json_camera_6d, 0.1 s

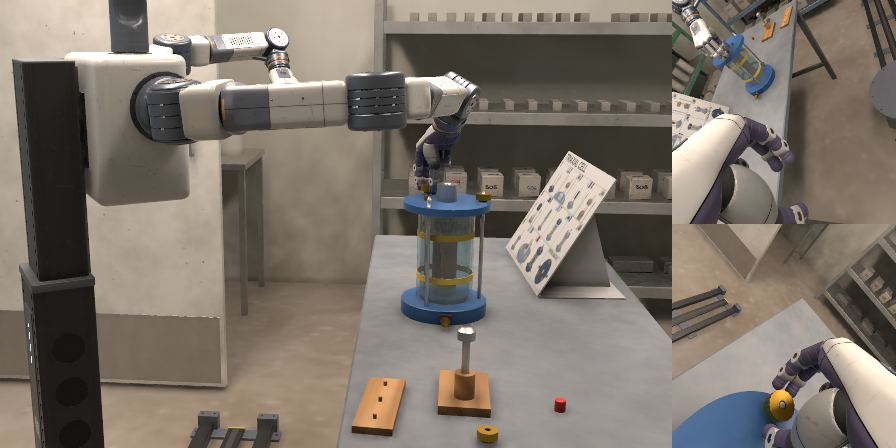R 193 -80 1764, 0 98 22, -23 -22 95, 34, tips 15 22 124, 24 71 125, 6 71 125, -10 41 66, -21 39 59. L -149 -281 2271, -1 97 23, -37 -22 90, 39, tips 15 -20 125, 23 -73 125, 7 -74 125, -10 -40 66, -21 -39 59. Base. Camera 577, 0 -97 -23
{"right": {"position": [0.193, -0.080, 1.764], "rotation": [-0.974, 0.045, -0.223, -0.227, -0.215, 0.950], "gripper": 0.034, "thumb": [0.015, 0.022, 0.124], "index": [0.024, 0.071, 0.125], "middle": [0.006, 0.071, 0.125], "ring": [-0.010, 0.041, 0.066], "little": [-0.021, 0.039, 0.059]}, "left": {"position": [-0.149, -0.281, 2.271], "rotation": [-0.928, 0.081, -0.363, -0.372, -0.216, 0.903], "gripper": 0.039, "thumb": [0.015, -0.020, 0.125], "index": [0.023, -0.073, 0.125], "middle": [0.007, -0.074, 0.125], "ring": [-0.010, -0.040, 0.066], "little": [-0.021, -0.039, 0.059]}, "base": [0.000, 0.000, 0.000]}

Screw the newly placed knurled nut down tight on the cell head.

{"right": {"position": [0.193, -0.080, 1.765], "rotation": [-0.734, 0.148, -0.662, -0.679, -0.162, 0.716], "gripper": 0.034, "thumb": [0.015, 0.022, 0.124], "index": [0.024, 0.071, 0.125], "middle": [0.006, 0.071, 0.125], "ring": [-0.010, 0.041, 0.065], "little": [-0.021, 0.039, 0.059]}, "left": {"position": [-0.149, -0.281, 2.272], "rotation": [-0.928, 0.080, -0.363, -0.372, -0.215, 0.903], "gripper": 0.039, "thumb": [0.015, -0.020, 0.125], "index": [0.023, -0.074, 0.125], "middle": [0.007, -0.074, 0.125], "ring": [-0.010, -0.040, 0.066], "little": [-0.021, -0.039, 0.058]}, "base": [0.000, 0.000, 0.000]}
